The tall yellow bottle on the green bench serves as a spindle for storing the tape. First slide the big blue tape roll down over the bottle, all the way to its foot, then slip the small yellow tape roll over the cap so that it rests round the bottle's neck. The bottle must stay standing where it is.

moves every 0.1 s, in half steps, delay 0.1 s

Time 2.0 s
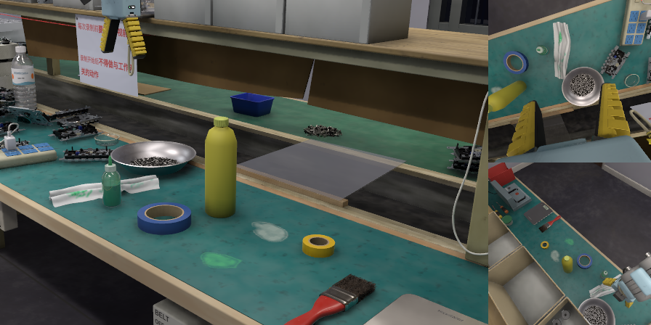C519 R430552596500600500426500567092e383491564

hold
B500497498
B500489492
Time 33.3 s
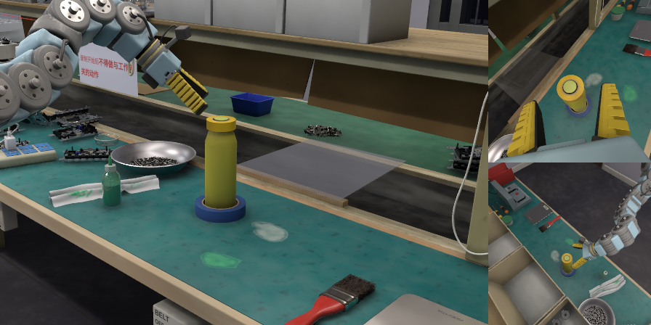C519 R477568550572569504505500400092e413546499

R457472499
R471484497
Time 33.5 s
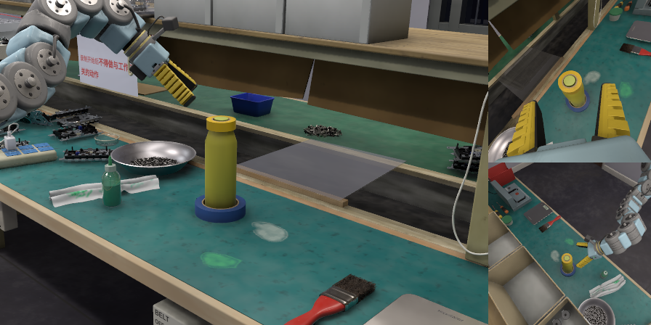C519 R472564550572569504506500400092e410545500

R486492498
hold
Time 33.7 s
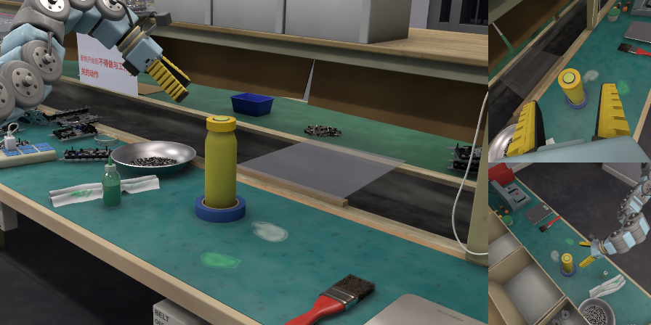C519 R470563550572569504505500400092e409545500

hold
hold
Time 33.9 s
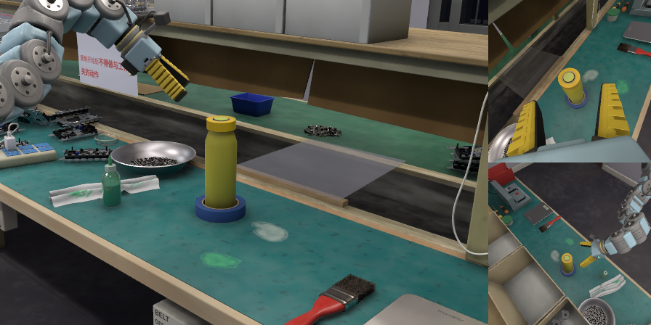C519 R470563550572569503505500400092e409545500

hold
hold
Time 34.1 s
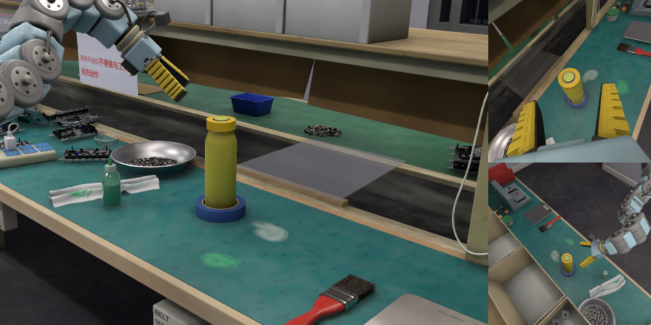C519 R470563550572569503505500400092e409545500

hold
hold
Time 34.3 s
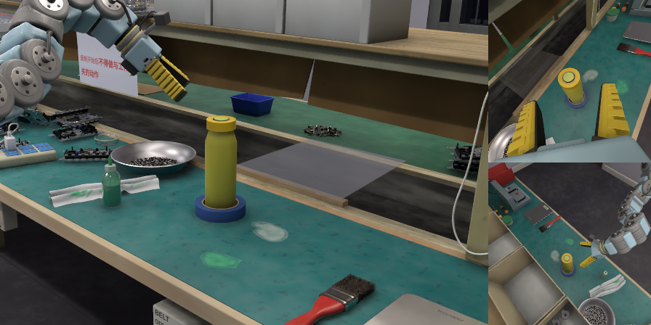C519 R470563550572569503505500400092e409545500

hold
hold
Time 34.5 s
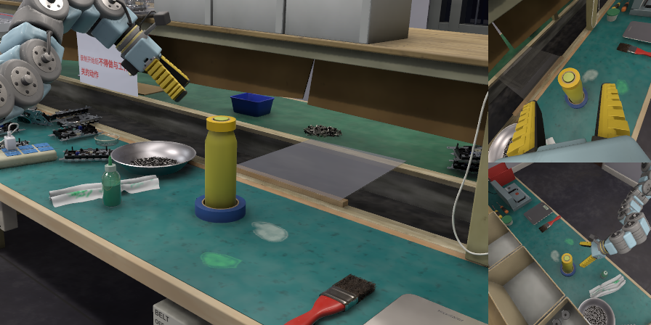C519 R470563550572569503505500400092e409545500

hold
hold
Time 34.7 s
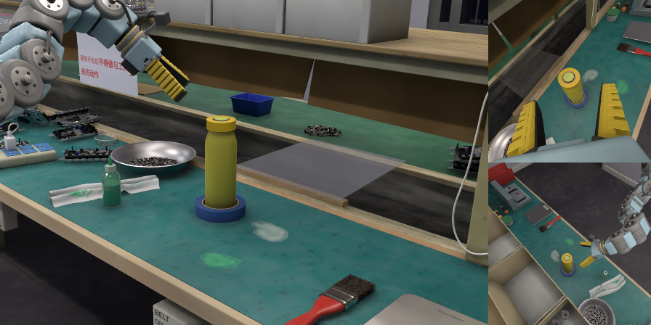C519 R470563550572569503505500400092e409545500

done
